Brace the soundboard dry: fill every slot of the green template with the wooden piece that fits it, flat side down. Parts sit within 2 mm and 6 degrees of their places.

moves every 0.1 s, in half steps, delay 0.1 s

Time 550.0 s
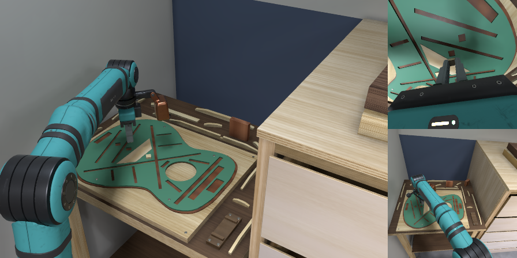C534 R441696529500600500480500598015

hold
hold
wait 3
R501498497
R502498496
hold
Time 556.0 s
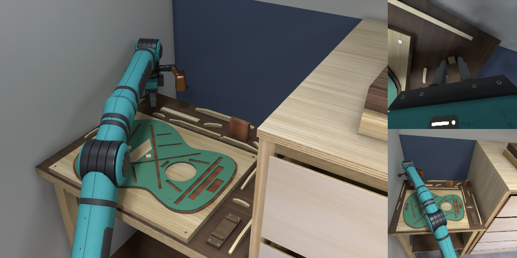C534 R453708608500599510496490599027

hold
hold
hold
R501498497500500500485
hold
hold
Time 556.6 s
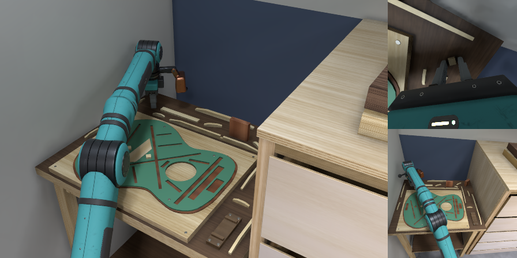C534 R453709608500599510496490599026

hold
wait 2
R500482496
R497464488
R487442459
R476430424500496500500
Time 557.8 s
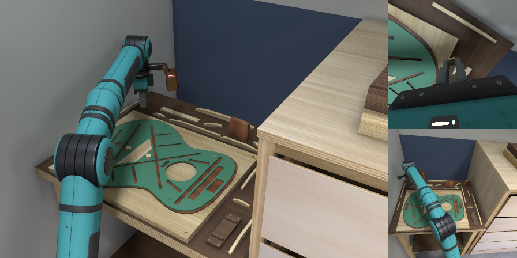C534 R445695583499599510491490599016

R451494337498488501500
R452496338498488501500
R451500341498490501500
R455508357498490501500
R462518376497492499500
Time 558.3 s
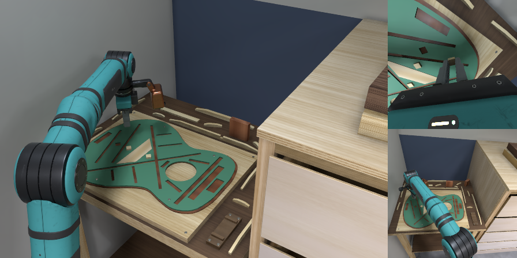C534 R435695549498599510484490598016

R474526416
R485528451
R494520478
hold
hold
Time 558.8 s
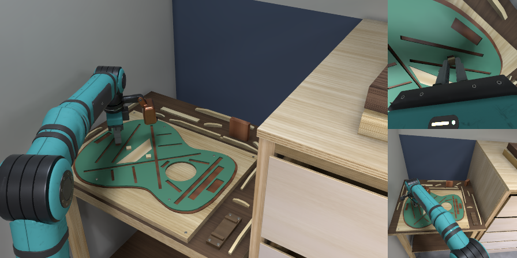C534 R430700536498600509481491598016

hold
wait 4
R502504499498500501500
R502510499496498500500
R502514499
R501514497
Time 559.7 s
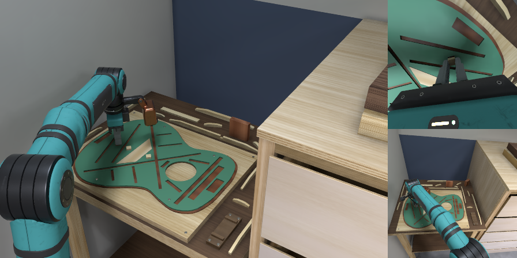C534 R430702535498600507480493598016

hold
R501504497
hold
hold
R500498500500500500510
R500498500500500500508
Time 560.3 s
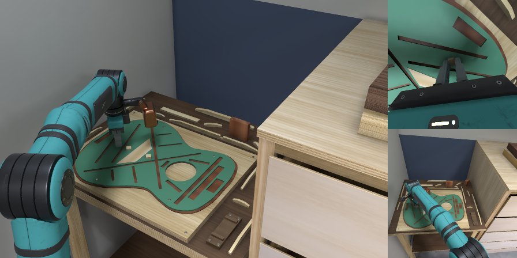C534 R430703535498600507480493598016

hold
hold
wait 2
R505486497
R517472497500498500500
R550458498499484498500
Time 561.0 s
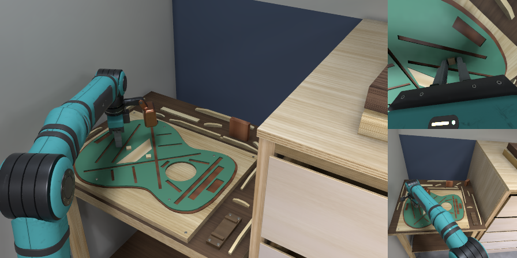C534 R431702535498600506480493598024

R589454501499464498500
R625462503500444496500
R648476504500432496500
R657486503500426496500
R662494503500424496500
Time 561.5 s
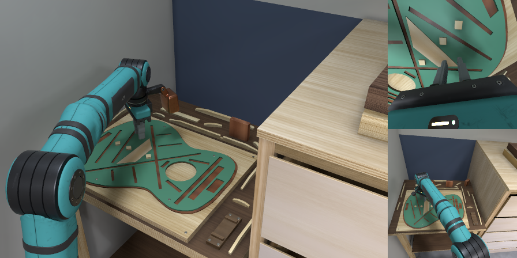C534 R455695536498600505445495583024

R662496503500424496500
R662498503499422494500
R662496503499422494500
R662498503497422495500
R662498503498424497500
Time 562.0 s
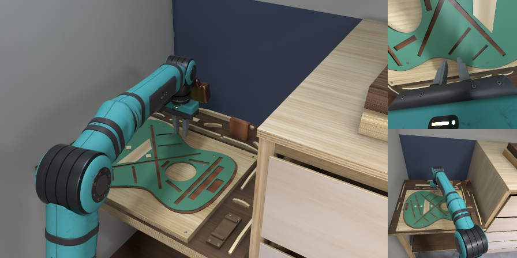C534 R489695537499600503409498541024

R660500504498424497500
R660498504498422497500
R660498504498422497500
R660498504498422497500
R655502504499426498500
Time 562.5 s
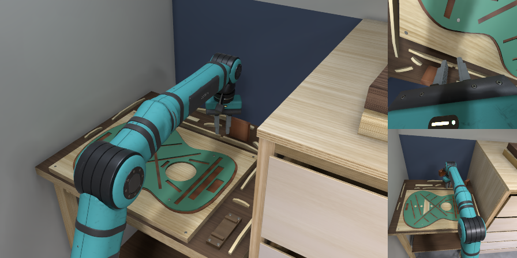C534 R520695538499600501400499491024

R638510502499434498500
R615520502499448498500
R576526499499468498500
R541526499
R515518498
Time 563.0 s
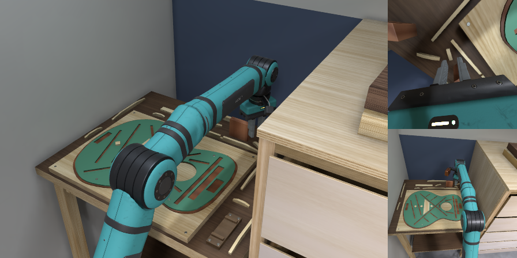C534 R545699539499600500412499453024

hold
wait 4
R497496499
R496496500
hold
hold
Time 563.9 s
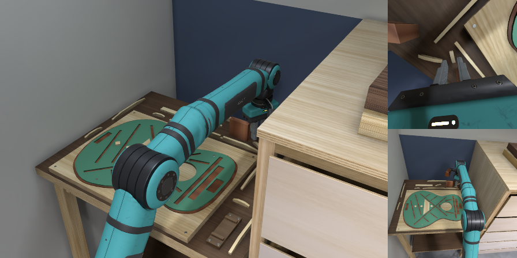C534 R547701539499600500412500453024

R496496498
hold
hold
R499510498
R499524498
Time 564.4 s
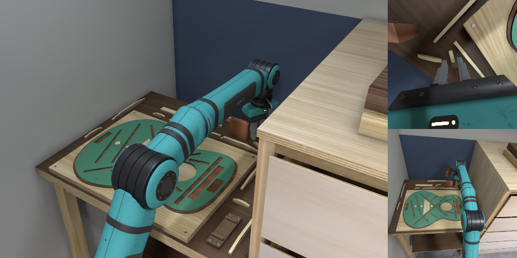C534 R546701539500600500412500453024

R499534498
R497534499
R497528499
R497518499
hold
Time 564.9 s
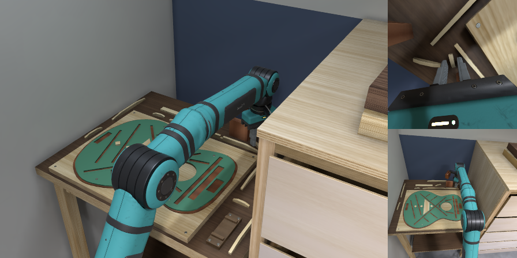C534 R546708539500600500412500453024

hold
hold
R497498499500500500477
hold
hold
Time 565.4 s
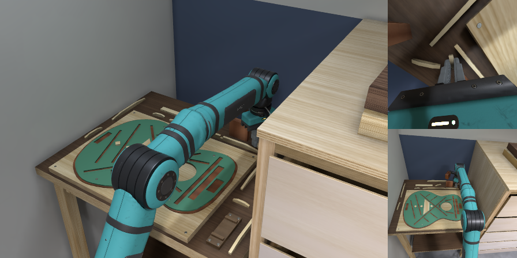C534 R546709539499600500412500453009

hold
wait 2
R499482498
R495464496
R481436491501504497500
R458418480501512497500
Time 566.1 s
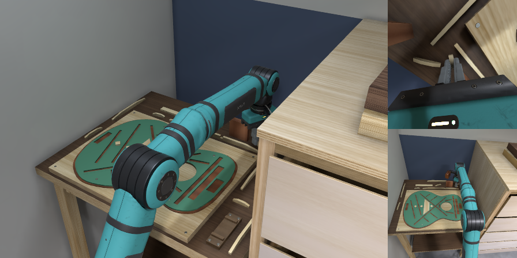C534 R546706539499600500412499453009

R420426466502528499500
R386448451500546500500
R362474442500556500500
R351488439500562500500
R351494436500562500500
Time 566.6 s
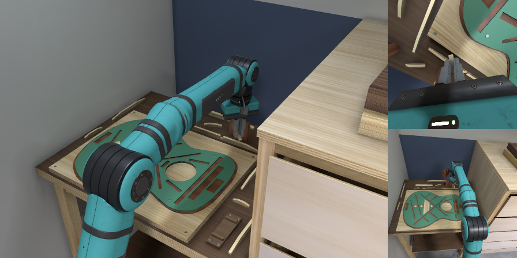C534 R526695531501600500402501478009

R349496436501564502500
R349496436501564502500
R349498436501564502500
R349498436498564501500
R354500437498562501500
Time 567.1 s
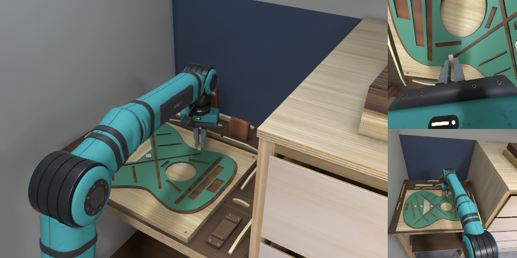C534 R495695518501600501403500524009

R370508444498554501500
R391518453501544502500
R426526469501528502500
R458528480
R483520491
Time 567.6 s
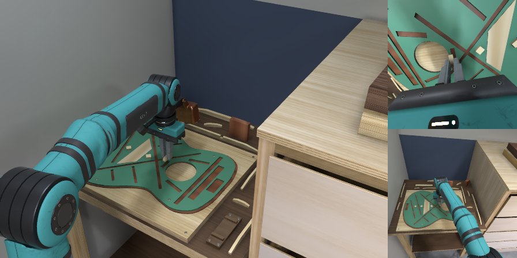C534 R472698508500600500416500555009

hold
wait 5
R502498499
hold
hold
R499498498
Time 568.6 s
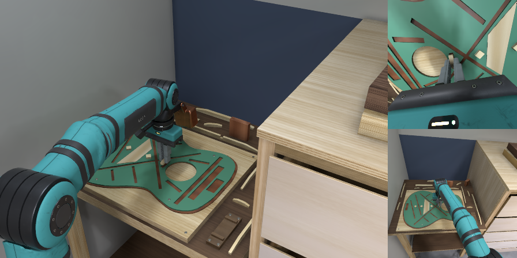C534 R471700508500600500417500555009

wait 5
R499504498
R498510497
R498514497
R498514497
R499510498
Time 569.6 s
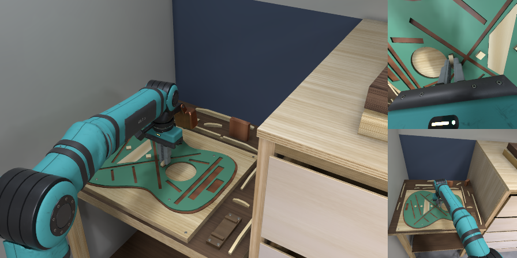C534 R471702507500600500417500555009

R499508498
R499508498
hold
hold
R499498498
